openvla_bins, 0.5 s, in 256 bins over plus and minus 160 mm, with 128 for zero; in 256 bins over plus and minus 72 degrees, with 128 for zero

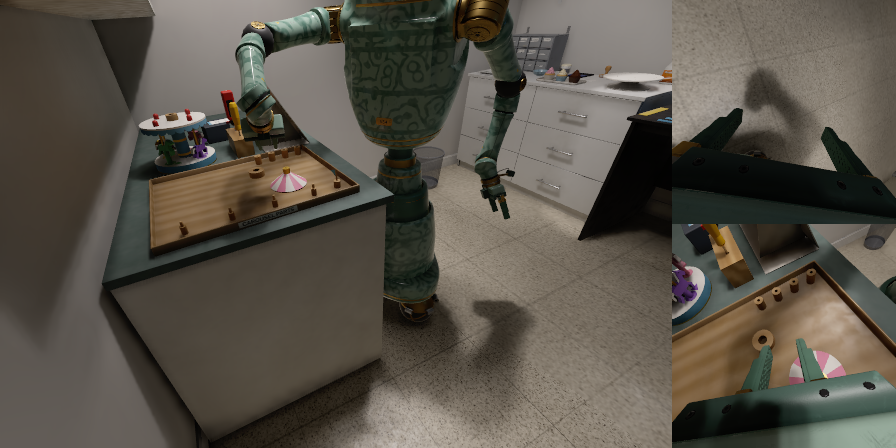R -209 -241 939, -8 24 97, 98 -15 12, 34. L 664 -48 1243, 39 90 21, -12 28 -95, 110. Base. Camera 1233, -6 -83 -55

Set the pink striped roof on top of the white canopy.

164 151 116 131 128 128 79 128 128 128 128 128 128 255 128 128 128
